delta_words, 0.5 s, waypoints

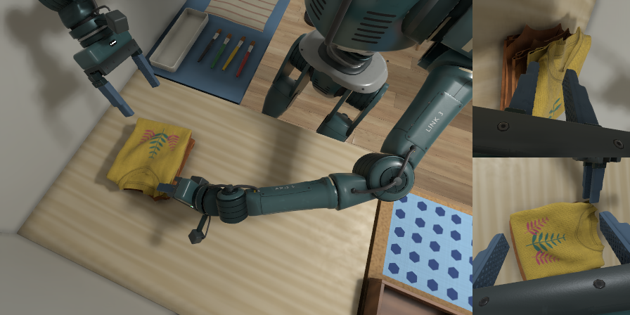R -199 425 317, 40 83 -40, -27 -31 -91, 100. L -169 600 153, -81 52 28, -49 -85 17, 27. Base. Camera 684, 1 93 38, 100 -1 0

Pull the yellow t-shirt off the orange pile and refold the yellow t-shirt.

L left 6 down 3 tipaway 0 B500500500
